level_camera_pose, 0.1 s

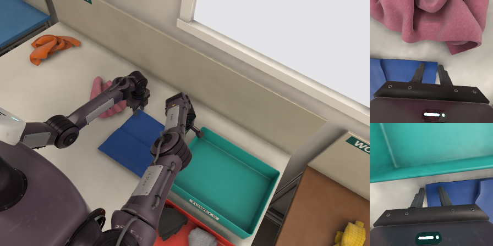R 102 1035 592, 0 100 0, -57 0 -82, 36. L -99 1033 734, 0 100 0, 57 0 82, 36. Base. Camera 1872, 10 83 55, 99 -12 0
R526759398500600500443500418036 L475758433500600500557500582036 B500500500

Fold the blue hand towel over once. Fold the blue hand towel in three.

L475759433500600501557500582036
